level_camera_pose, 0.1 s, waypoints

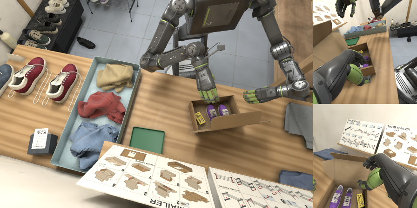R 263 751 323, 51 80 -33, -9 -33 -94, 50, tips 16 14 124, 21 79 125, 4 80 125, -12 80 122, -28 82 109. L 513 915 398, -28 91 31, 94 20 28, 46, tips 15 -16 124, 21 -77 125, 4 -77 125, -13 -77 122, -28 -79 109. Base. Camera 1078, -1 94 34, 100 1 0
R566688331551580467491467406050t500500500i500500500m500500500r500500500l500500500 L628729349472591531594520528046t500500500i500500500m500500500r500500500l500500500 B500500500

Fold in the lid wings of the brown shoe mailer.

R556695326576564487485497401050m500499499 L629725349448575540577521560046
